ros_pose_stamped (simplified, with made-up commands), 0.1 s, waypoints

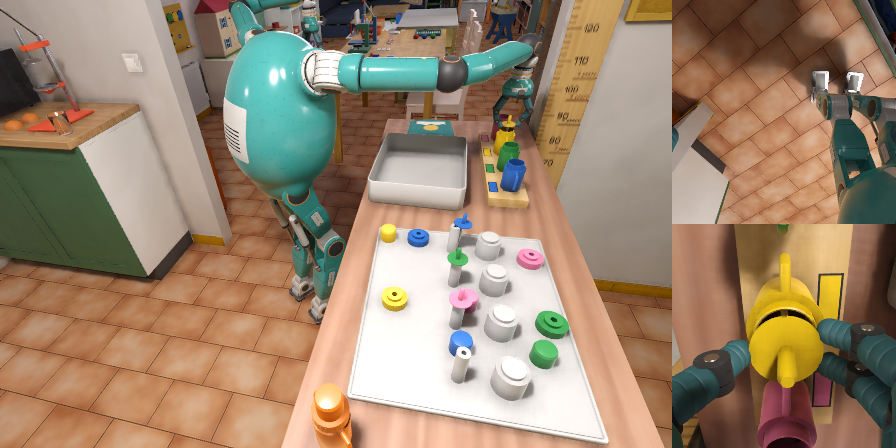R 544 -520 965, -1 1 -100, -67 75 1, 38, tips 0 -28 145, 12 27 146, -12 27 147. L 329 330 1099, 0 -1 -100, 0 -100 1, 126, tips 0 75 145, 12 -74 147, -12 -74 147. Base. Camera -595 -1143 1475, 44 66 -61, 81 -59 -6
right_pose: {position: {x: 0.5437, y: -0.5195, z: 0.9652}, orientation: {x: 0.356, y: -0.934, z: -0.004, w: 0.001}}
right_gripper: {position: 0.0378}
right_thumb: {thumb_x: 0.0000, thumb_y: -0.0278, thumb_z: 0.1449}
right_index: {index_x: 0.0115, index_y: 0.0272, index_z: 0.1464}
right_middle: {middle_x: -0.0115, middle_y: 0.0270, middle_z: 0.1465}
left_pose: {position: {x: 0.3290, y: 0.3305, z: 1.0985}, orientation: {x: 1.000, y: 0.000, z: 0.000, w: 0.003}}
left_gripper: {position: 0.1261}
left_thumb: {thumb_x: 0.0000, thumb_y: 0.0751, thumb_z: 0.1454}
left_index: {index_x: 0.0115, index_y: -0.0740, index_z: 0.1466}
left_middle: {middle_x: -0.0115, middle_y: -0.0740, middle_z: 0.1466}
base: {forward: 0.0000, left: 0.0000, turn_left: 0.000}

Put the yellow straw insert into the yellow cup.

right_pose: {position: {x: 0.5452, y: -0.5182, z: 0.9602}, orientation: {x: 0.356, y: -0.934, z: -0.005, w: 0.002}}
right_gripper: {position: 0.0233}
right_thumb: {thumb_x: 0.0000, thumb_y: -0.0220, thumb_z: 0.1437}
right_index: {index_x: 0.0115, index_y: 0.0232, index_z: 0.1455}
right_middle: {middle_x: -0.0115, middle_y: 0.0222, middle_z: 0.1455}
left_pose: {position: {x: 0.3292, y: 0.3303, z: 1.0979}, orientation: {x: 1.000, y: 0.000, z: 0.001, w: 0.000}}
base: {forward: 0.0000, left: 0.0003, turn_left: 0.001}
